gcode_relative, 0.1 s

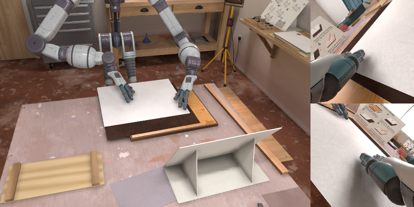R 515 -55 739, 21 -7 -98, 93 33 17, 38, tips 72 128 92, 37 180 115, 5 193 122. L 659 333 741, 20 2 -98, -86 49 -16, 38, tips 72 -128 92, 37 -180 117, 5 -192 122. Base. Camera 1921 -186 1678, -79 20 -57, 23 97 2

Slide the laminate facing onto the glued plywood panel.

T1 G91 G1 X0.0 Y0.0 Z0.0 A0.0 B0.0 C0.0 S23.1
T1 M100 (middle) 0.0 -1.2 1.3
T2 G91 G1 X0.0 Y0.0 Z0.0 A0.0 B0.0 C0.0 S33.6
T2 M100 (middle) 1.0 -0.4 -0.2
